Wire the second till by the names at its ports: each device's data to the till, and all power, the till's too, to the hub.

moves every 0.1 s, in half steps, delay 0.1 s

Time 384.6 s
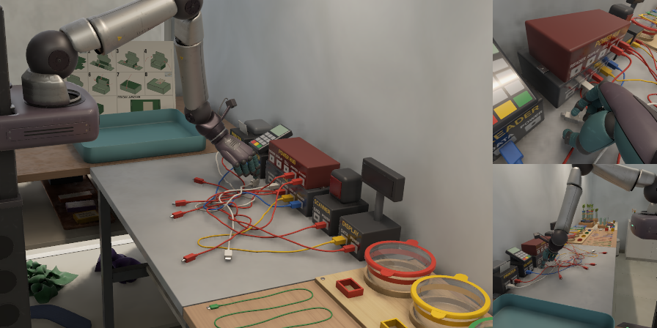C521 R507689730528591532575500433013t515527624i515567625m506544574r490540566l479539560e461563698

R502506494
R502504494
R504504495
R505504493
R507504492i499501501
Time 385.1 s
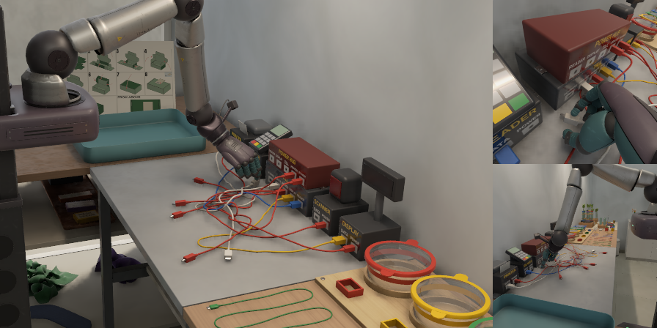C521 R509690729529591531575500433013t515527624i516566625m506544574r490540566l479539560e461564698

R507506492
R508506490
R508506490
R509504488
R509504487i500498499
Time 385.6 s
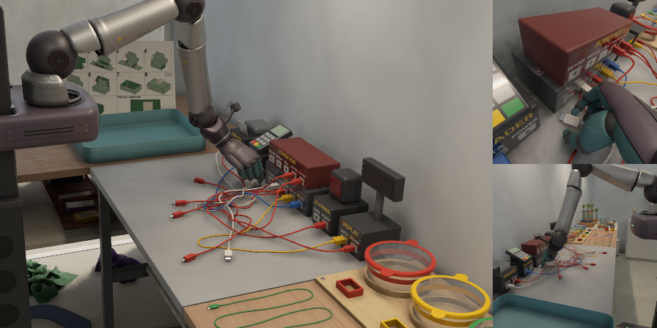C521 R511691728528591532575500433014t515527624i515568626m506544574r490540566l479539560e462565697

R510504485
R508506486i500499500
R504504489i500501500
hold
hold
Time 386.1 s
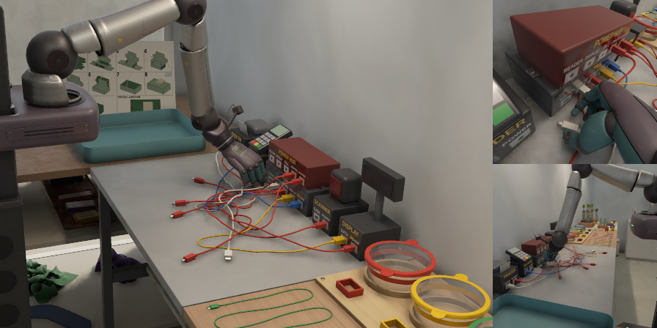C521 R512693725528591532575500433013t515527624i515567625m506544574r490540566l479539560e463566695

hold
R499492497t500503500i500496500
R498484499499498497500
R490478503491498490500t500503500i500496500
R484480507484498481500
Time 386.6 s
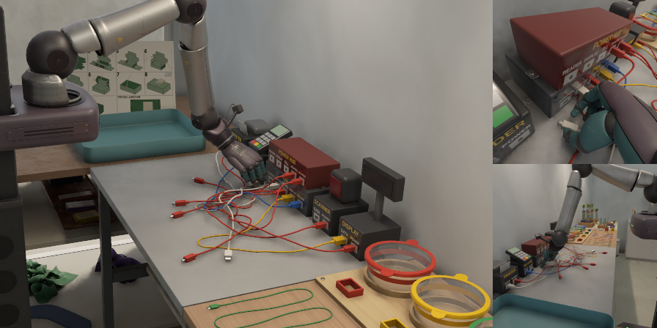C521 R512691725529591531575499434010t515529624i515564625m506544574r490540566l479539560e463565695

R477486510476498474500t500506499i501494498m500500498r500500498l500501498
R475496510472498468500t499500500i500498500m500499500r500500501l501500500
R474504511471498465500t500504499i500495499m500500499r500500499l501500499
R475510510472496466500t500497501i499504501m500500501r500500501l500500501
R480510507481498476500t500503500i500498500
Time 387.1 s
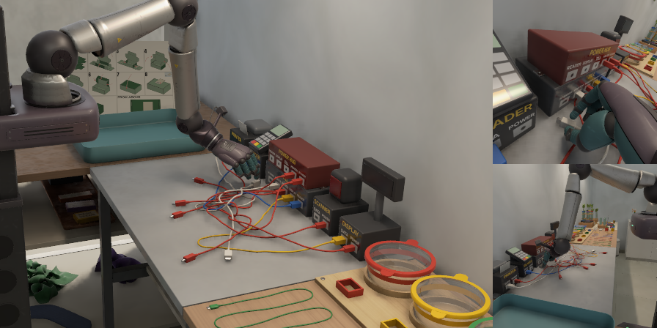C521 R508690727546587516573472438003t515533623i516559625m506543573r490540565l479539559e457569707

R489510502t500498501i500503501r500500501
R496510499
R499510497
R501506496
R504504495500500500500i499501500
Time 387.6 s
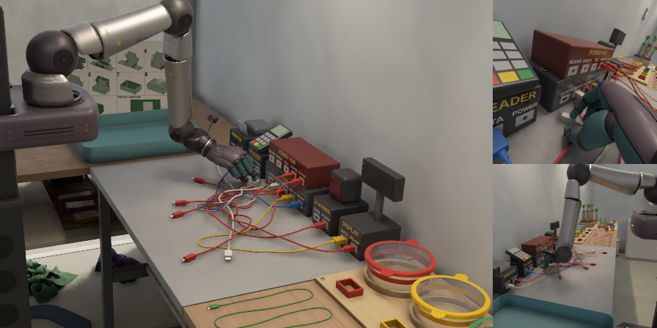C521 R507692728553584511571463440006t515531624i516562626m506544574r490540566l478539560e454576713

R507504494
R508504490
R509504488
R509504488
R509504488
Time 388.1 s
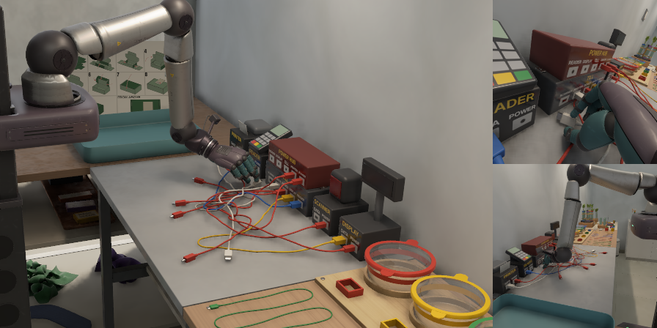C521 R509692726554584510571462440007t515531624i515563626m506544574r490540566l478539560e454576713

R508504490i500499500
R505504491
hold
hold
Ri500498499
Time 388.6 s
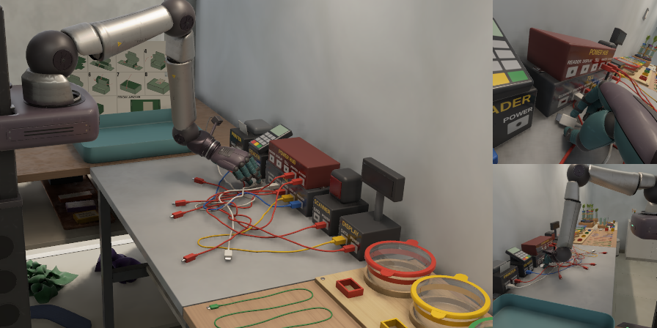C521 R510693725554584511571462440008t515531624i515563626m506544574r490540566l478539560e455577712

hold
hold
hold
hold
R502500494504500506500
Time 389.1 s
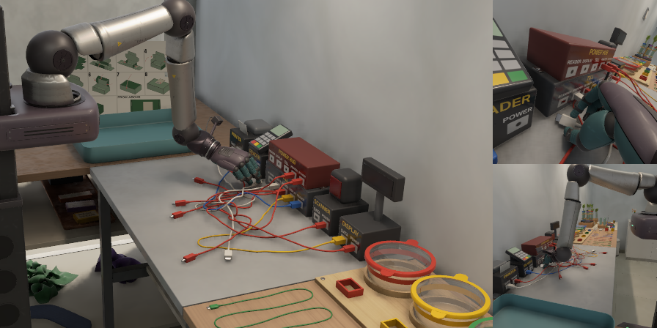C521 R510693725553584511571462440007t515531624i515562625m506544574r490540566l478539560e455577712

R505500491507500509500
R508500490512500513500
R508502490513500516500
R508502490514500518500i500499500
R508502490518500520500
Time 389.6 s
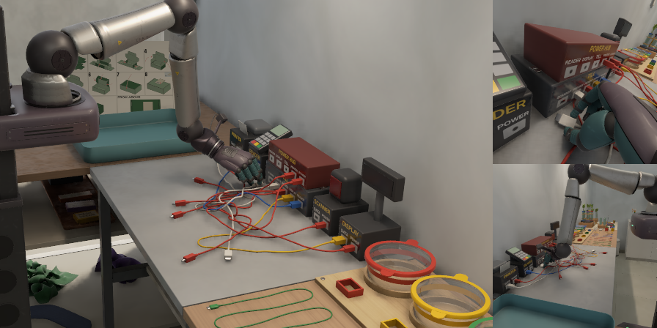C521 R511693724547587516573472438007t515531624i515562625m506544574r490540566l478539560e458574708

R511500489521500523500
R511502489522500526500
R508502490520498525500
R505502491519498522500t500501500i500499500
R502502494
